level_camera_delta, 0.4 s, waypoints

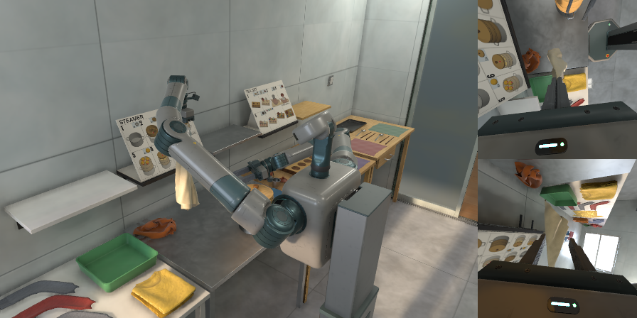R -29 792 1549, -91 25 -33, 34 0 -94, 60. L -238 584 1465, -1 100 0, 77 0 -64, 2. Base. Camera 1126, 1 40 92, 100 -1 0

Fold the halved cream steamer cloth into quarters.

R498501499 L498500498500500500498 B500500500
